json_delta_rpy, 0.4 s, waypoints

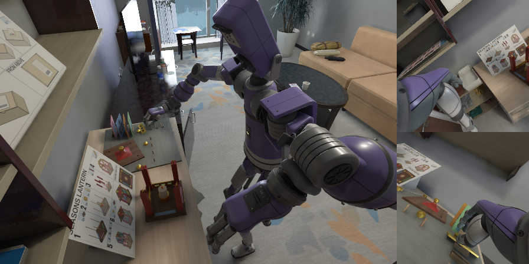R 513 -471 66, 62 17 -77, 74 20 64, 14, tips 15 32 125, 24 61 126, 6 61 126, -10 40 66. L 300 500 463, 0 0 -100, -100 0 0, 96, tips 15 12 123, 21 -106 124, 4 -106 125, -13 -107 122. Base. Camera 414 689 893, -15 -76 -63, -97 23 -4

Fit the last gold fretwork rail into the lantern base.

{"right": {"position": {"x": 4.9, "y": 18.4, "z": -18.4}, "rotation": {"roll": -2.8, "pitch": -8.4, "yaw": -23.1}, "thumb": {"thumb_x": 0.0, "thumb_y": -0.1, "thumb_z": 0.0}, "index": {"index_x": -0.5, "index_y": 0.0, "index_z": 0.0}, "ring": {"ring_x": 0.0, "ring_y": 0.0, "ring_z": 0.1}}, "left": {"position": {"x": 0.3, "y": -0.1, "z": -0.2}}}
